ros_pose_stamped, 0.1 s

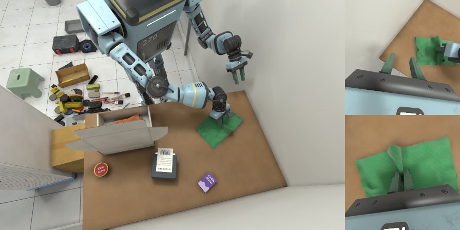R 645 16 26, 48 -2 -88, -3 -100 0, 9. L 546 240 143, 70 -11 -70, -16 -99 0, 40. Base. Camera 699 -468 901, -29 32 -90, 67 74 4
right_pose: {position: {x: 0.6449, y: 0.0157, z: 0.0257}, orientation: {x: 0.969, y: -0.013, z: 0.245, w: 0.006}}
right_gripper: {position: 0.0089}
left_pose: {position: {x: 0.5461, y: 0.2403, z: 0.1429}, orientation: {x: 0.920, y: -0.076, z: 0.383, w: 0.030}}
left_gripper: {position: 0.0400}
base: {forward: 0.0000, left: 0.0000, turn_left: 0.000}

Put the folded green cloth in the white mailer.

right_pose: {position: {x: 0.6449, y: 0.0156, z: 0.0526}, orientation: {x: 0.969, y: -0.013, z: 0.247, w: 0.007}}
right_gripper: {position: 0.0074}
left_pose: {position: {x: 0.5460, y: 0.2402, z: 0.1429}, orientation: {x: 0.920, y: -0.076, z: 0.383, w: 0.030}}
base: {forward: 0.0000, left: 0.0001, turn_left: 0.000}
